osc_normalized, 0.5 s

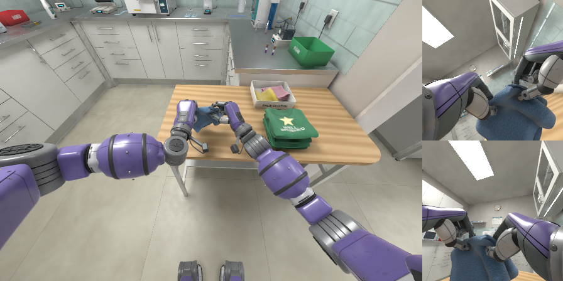R 599 -6 944, 57 73 -37, 57 -3 82, 0, tips 19 38 123, 16 60 125, 6 45 62, -10 43 56. L 603 62 946, 80 -13 -58, -58 0 -81, 0, tips 13 -40 123, 17 -57 125, 7 -45 63, -10 -43 56. Base. Head 0 52. Camera 161 0 1310, 62 0 -78, 0 -100 0

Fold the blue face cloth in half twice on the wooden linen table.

[0.001, -0.001, -0.044, -0.021, -0.275, 0.003, 0.99, 0.000, 0.000, 0.000, 0.000, 0.000, 0.000, 0.000, 0.000, 0.000, 0.000, 0.000, 0.000, 0.002, 0.001, -0.050, -0.002, -0.269, 0.005, 1.00, 0.000, 0.000, 0.000, 0.000, 0.000, 0.000, 0.000, 0.000, 0.000, 0.000, 0.000, 0.000, 0.000, 0.000, 0.000, 0.000, 0.000]
